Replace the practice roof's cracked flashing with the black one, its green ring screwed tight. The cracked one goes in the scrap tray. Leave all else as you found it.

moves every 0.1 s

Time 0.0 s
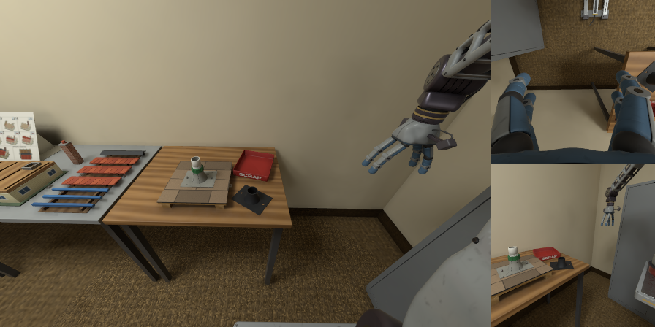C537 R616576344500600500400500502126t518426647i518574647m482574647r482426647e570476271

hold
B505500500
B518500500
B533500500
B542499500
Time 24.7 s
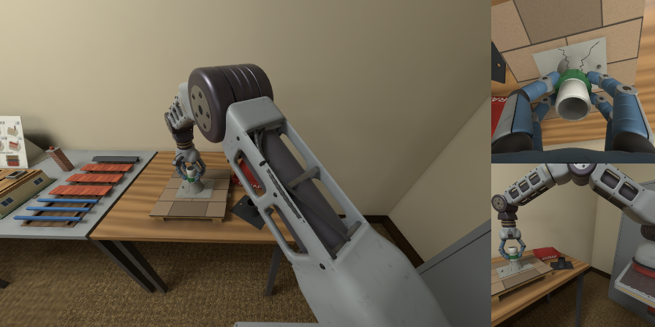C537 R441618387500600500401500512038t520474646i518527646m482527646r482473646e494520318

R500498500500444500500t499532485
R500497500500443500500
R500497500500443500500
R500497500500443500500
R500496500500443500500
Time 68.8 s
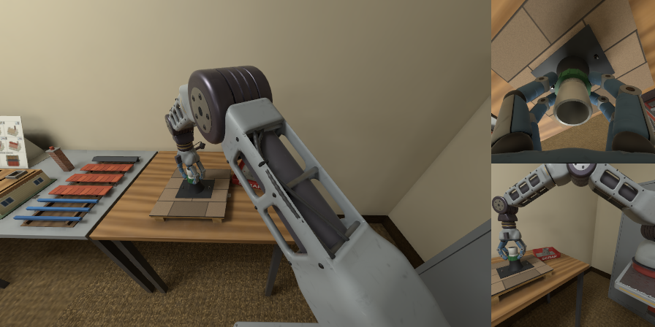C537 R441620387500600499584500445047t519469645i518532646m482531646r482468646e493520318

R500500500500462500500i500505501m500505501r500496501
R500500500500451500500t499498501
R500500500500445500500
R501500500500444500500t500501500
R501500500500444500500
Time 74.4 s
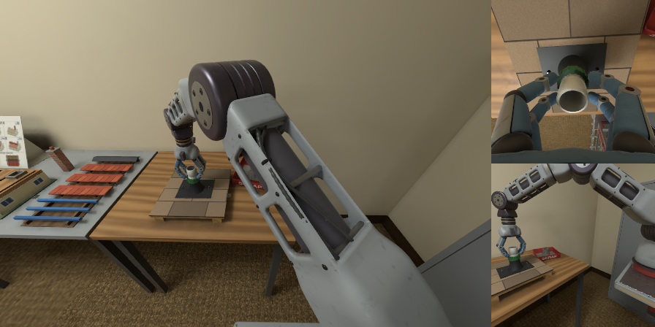C537 R441614387500600500600500495048t519468646i518532646m482532646r482469646e494518317

R500458500t500488500i500512500m500512500r500487500
R500454500t500491500i500509500m500509500r500490500
R500453500
R502459497
R505466493
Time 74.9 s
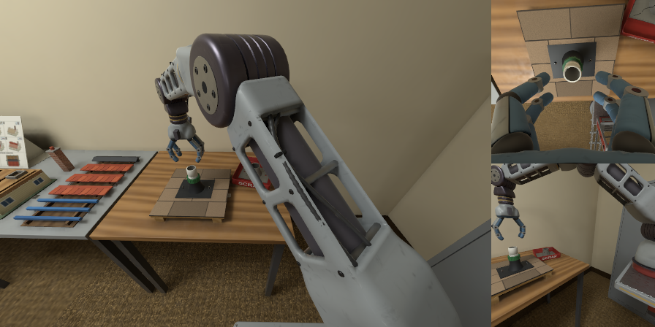C537 R441591386500600500600500495069t519457646i518542646m482542646r482458646e497511313

R511479486
R514488481
R512496483
R508499489
R504500495
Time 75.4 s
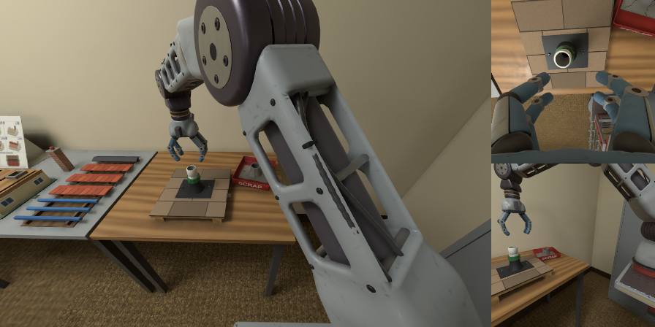C537 R447587379500600500600500495069t519457646i518542646m482542646r482457646e502502306

hold
hold
hold
hold
hold
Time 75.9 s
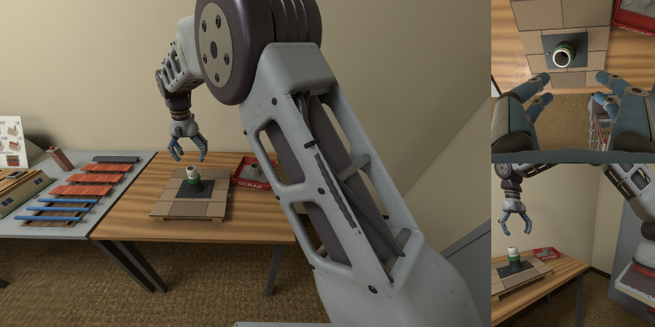C537 R447587379500600500600500495069t519457646i518542646m482542646r482457646e502501306

hold
hold
hold
hold
hold
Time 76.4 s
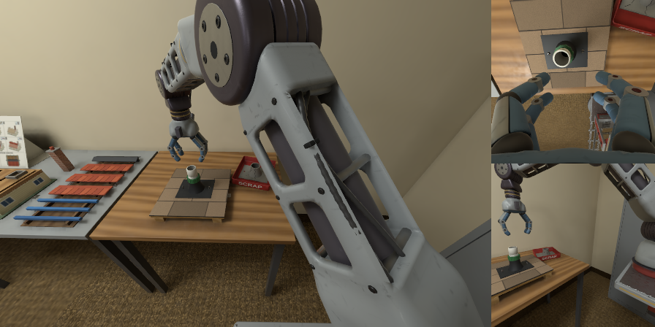C537 R447587379500600500600500495069t519457646i518542646m482542646r482457646e502501306

done
